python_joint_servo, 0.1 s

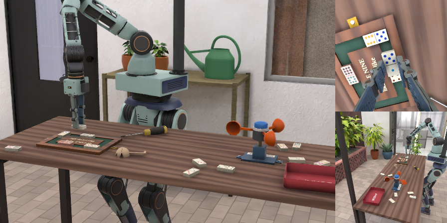R joints 47 52 60 120 -64 50 -51, 440 3 72, -1 0 -100, -97 -23 1, 27. Torso joints 387. Base. Camera 1741 1423 590, -78 -58 -24, -60 80 0
arm.servo_j([0.829, 0.915, 1.045, 2.098, -1.112, 0.866, -0.894])
arm.gripper.move(0.027)
torso.move(0.387)
base.move(0.000, 0.000, 0.000)

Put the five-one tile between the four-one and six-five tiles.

arm.servo_j([0.833, 0.943, 1.018, 2.074, -1.146, 0.862, -0.944])
arm.gripper.move(0.000)
